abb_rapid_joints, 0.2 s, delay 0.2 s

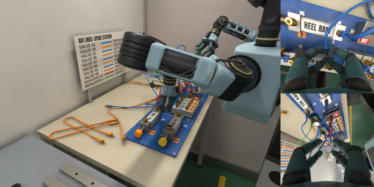R joints 84 84 -59 117 -51 83 49, 395 -231 289, 11 64 -76, -98 17 0, 26, tips 18 -21 131, 19 21 131, -19 21 131, -19 -21 131. L joints 118 46 -121 132 -87 70 18, 357 142 90, 7 1 -100, 46 -89 2, 7, tips 18 9 129, 19 -14 131, -19 -4 131, -19 5 130. Torso joints 699. Base. Camera -84 741 495, 66 -64 -40, -70 -71 -2
T_ROB_R: MoveAbsJ [84.2,84.4,-59.1,117.0,-51.1,82.6,48.6], vmax, fine, tool0;
T_ROB_R: g_MoveTo 25.9;
T_ROB_R: Set_thumb [18.2,-20.9,131.2];
T_ROB_R: Set_index [18.6,21.2,131.2];
T_ROB_R: Set_middle [-18.6,20.8,130.9];
T_ROB_R: Set_ring [-18.6,-20.9,131.3];
T_ROB_L: MoveAbsJ [117.5,46.2,-120.7,132.4,-86.7,70.3,18.4], vmax, fine, tool0;
T_ROB_L: g_MoveTo 7.4;
T_ROB_L: Set_thumb [18.5,9.1,129.5];
T_ROB_L: Set_index [18.6,-14.4,130.5];
T_ROB_L: Set_middle [-18.6,-3.7,130.6];
T_ROB_L: Set_ring [-18.6,5.2,130.1];
Set_torso [699.2];
Set_base [0.0,0.0,0.0];

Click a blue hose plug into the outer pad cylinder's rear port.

T_ROB_R: MoveAbsJ [84.3,84.3,-59.0,116.8,-51.0,82.8,48.6], vmax, fine, tool0;
T_ROB_R: g_MoveTo 26.4;
T_ROB_R: Set_middle [-18.6,20.3,130.8];
T_ROB_R: Set_ring [-18.6,-21.1,131.4];
T_ROB_L: MoveAbsJ [123.2,24.5,-116.7,134.1,-86.5,82.4,62.8], vmax, fine, tool0;
T_ROB_L: g_MoveTo 0.0;
T_ROB_L: Set_thumb [18.0,-20.0,110.5];
T_ROB_L: Set_index [18.6,30.5,93.6];
T_ROB_L: Set_middle [-18.6,38.1,89.6];
T_ROB_L: Set_ring [-18.6,-35.2,91.4];
Set_torso [698.0];
Set_base [-0.1,0.0,0.0];
